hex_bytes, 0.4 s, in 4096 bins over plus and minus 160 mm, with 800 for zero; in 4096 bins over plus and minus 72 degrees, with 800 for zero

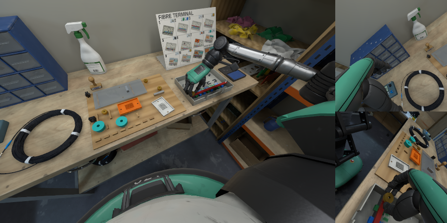R 137 408 408, 0 100 0, -88 0 -47, 20, tips 15 30 124, 24 64 125, 6 65 125, -10 40 66, -21 39 59. L -463 63 133, 1 100 0, 45 0 -89, 96, tips 15 12 123, 21 -106 124, 4 -106 125, -13 -107 122, -28 -104 102. Base. Head -18 52. Camera 1364, 1 82 57, 100 -2 0

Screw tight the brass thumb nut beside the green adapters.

8088138007FD806CB0FD08058A77C07EB79E7E37F579E7DC8017FF7CD8058017E0800800800800800800000800800800800800800800800800800800800800800800800800800800800
